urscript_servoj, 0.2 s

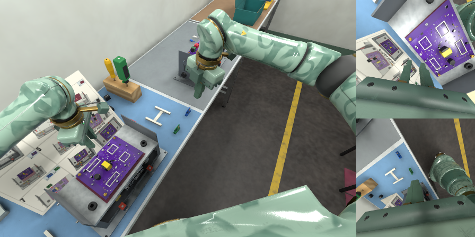R joints 74 39 -71 98 -139 113 81, 484 -179 245, 2 10 -99, -89 -45 -6, 0. L joints 51 38 -55 110 106 -130 7, 426 189 183, 3 -1 -100, -99 13 -3, 22. Torso joints 417. Base. Camera 113 -17 645, 58 -14 -80, -24 -97 0
servoj([1.2981, 0.6868, -1.2452, 1.7028, -2.4174, 1.9676, 1.4110]) # right
rq_move(255) # right
servoj([0.8916, 0.6636, -0.9652, 1.9151, 1.8533, -2.2687, 0.1230]) # left
rq_move(205) # left
set_torso([0.417])
set_base([0.000, 0.000, 0.0000])

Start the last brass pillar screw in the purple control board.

servoj([1.2980, 0.6866, -1.2456, 1.7030, -2.4183, 1.9676, 1.4115]) # right
servoj([0.8434, 0.8496, -0.9159, 2.0323, 1.8965, -2.2081, 0.2559]) # left
set_base([0.000, 0.000, -0.0001])
